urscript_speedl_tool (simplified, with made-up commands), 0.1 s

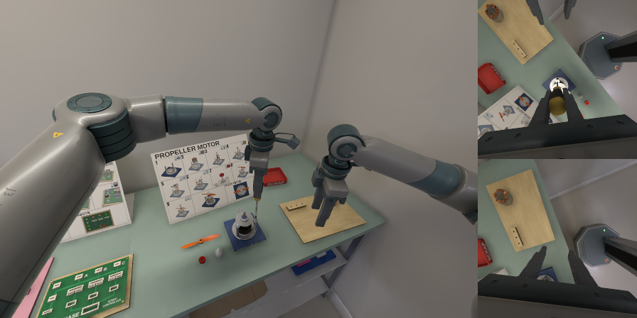R 249 479 384, 0 100 0, -15 0 -99, 56. L 62 433 442, 0 100 -1, -20 0 -98, 29. Base. Camera 667, 0 57 82, 100 0 0

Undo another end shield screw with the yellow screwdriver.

right: speedl(in_tool([0.000, 0.000, 0.000, 0.00, 0.00, 0.00]), a=5)
right: rq_move(143)
left: speedl(in_tool([0.000, -0.001, 0.000, -0.05, 0.03, 2.15]), a=5)
left: rq_move(218)
set_base([0.000, 0.000, 0.00])
